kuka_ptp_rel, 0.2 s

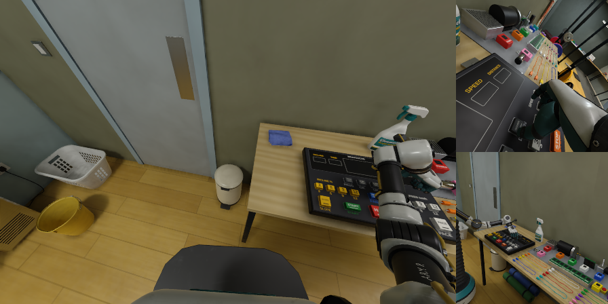R joints 34 40 55 -8 -85 78, 427 -693 93, -1 -8 -100, -17 -98 8, 48, tips 17 1 124, 15 84 125, 6 44 74, -10 40 66, -21 39 60. Torso joints 398. Base. Camera 77 -4 649, 66 4 -75, 5 -100 -1

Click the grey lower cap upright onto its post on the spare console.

PTP_REL {A1 0.03, A2 3.12, A3 4.23, A4 2.70, A5 -4.03, A6 -2.14}
GRIP(42.6)
SET_thumb({thumb_x -2.1, thumb_y 8.4, thumb_z 0.3})
